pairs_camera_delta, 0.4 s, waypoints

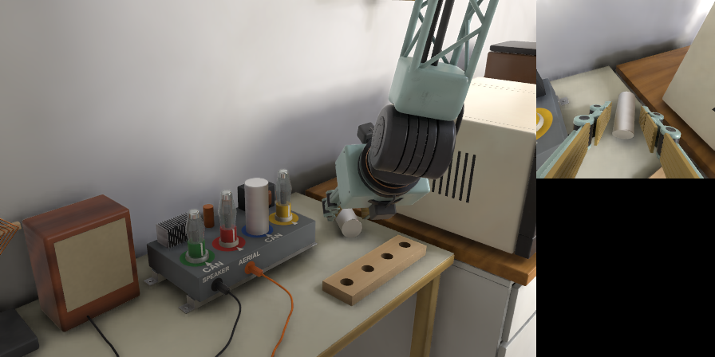R 156 58 957, -8 31 95, 99 -5 10, 56. Base. Camera 469, -1 -93 -38

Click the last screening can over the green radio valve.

position x=+1 y=+19 z=+7 rotation rx=+0.0 ry=-0.2 rz=+0.1 | base forward=+0 left=+0 turn_left=+0.0
